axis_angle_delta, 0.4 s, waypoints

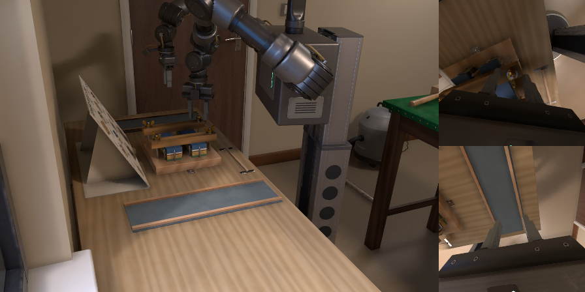R 478 -339 163, 0 1 -100, 21 -98 -1, 44. L 371 -47 118, 0 0 -100, -93 38 0, 47. Base. Camera 495 1386 661, -13 -90 -42, -99 13 2

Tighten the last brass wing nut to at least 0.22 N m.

right position: 0.0 0.0 0.0
left position: 1.1 1.2 2.4; rotation: 0.01 0.01 1.00 4.7
base: 0.0 0.0 0.0
